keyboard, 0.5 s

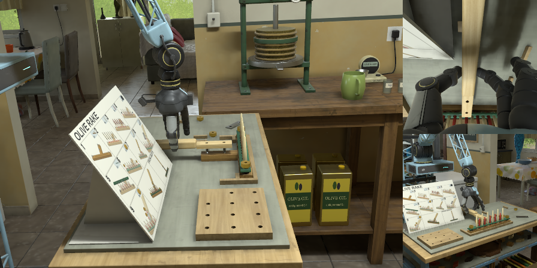R -108 487 1283, 0 100 3, 4 -3 100, 25, tips 0 -27 175, 30 95 176, 0 21 177, -30 95 176. Base. Camera 565, -2 34 94, 100 5 0

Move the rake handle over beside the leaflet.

> f20 x15
